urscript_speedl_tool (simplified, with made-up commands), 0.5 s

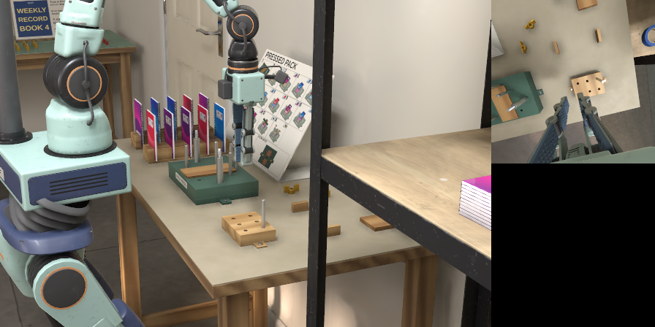R -6 499 1557, 0 100 0, 38 0 -93, 24. Camera 662, 0 32 95, 100 0 0

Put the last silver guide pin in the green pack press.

speedl(in_tool([0.015, 0.161, 0.071, 0.00, 0.00, 0.00]), a=5)
rq_move(211)
